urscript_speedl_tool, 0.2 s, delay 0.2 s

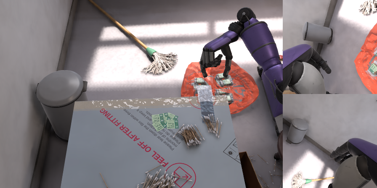R 211 820 1647, 0 100 0, -100 0 0, 168, tips 26 -19 216, 37 182 218, 7 183 219, -22 184 213, -49 181 180. L 310 1379 1282, -3 81 -59, 100 1 -3, 54, tips 26 -27 218, 26 -136 220, 11 -76 130, -18 -71 116, -37 -68 105. Camera 1665, -5 77 64, 100 7 0

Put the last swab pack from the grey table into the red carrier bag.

halt
